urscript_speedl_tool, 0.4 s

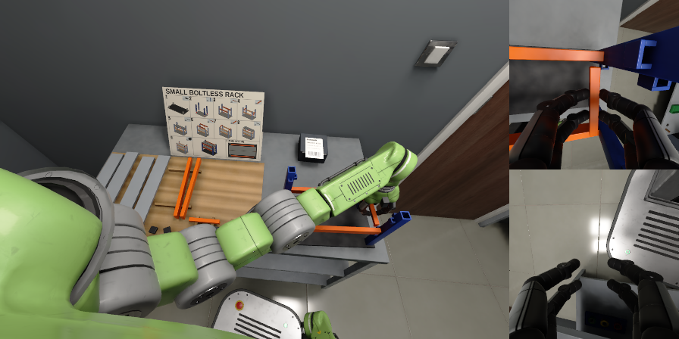R 248 1109 -29, 19 98 -8, -98 19 2, 40, tips 18 -28 147, 18 28 147, -18 28 147, -18 -28 147. L 383 657 309, 23 97 -1, 97 -23 -3, 11, tips 18 13 146, 18 -14 146, -18 -14 147, -18 13 147. Base. Head 20 55. Camera 1625, 0 82 57, 100 0 0

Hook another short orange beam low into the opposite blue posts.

speedl(in_tool([0.000, 0.000, 0.000, 0.00, 0.00, 0.00]), a=5) # right
rq_move(175) # right
set_thumb([0.000, 0.000, 0.000]) # right
set_index([0.000, 0.000, 0.000]) # right
set_middle([0.000, 0.000, 0.000]) # right
set_ring([0.000, 0.000, 0.000]) # right
speedl(in_tool([-0.002, 0.003, 0.005, 0.00, -0.02, 0.09]), a=5) # left
rq_move(255) # left
set_thumb([0.000, 0.000, 0.000]) # left
set_index([0.000, 0.000, 0.000]) # left
set_middle([0.000, 0.000, 0.000]) # left
set_ring([0.000, 0.000, 0.000]) # left
set_base([0.000, 0.000, 0.000])
set_head([0.00, 0.00])
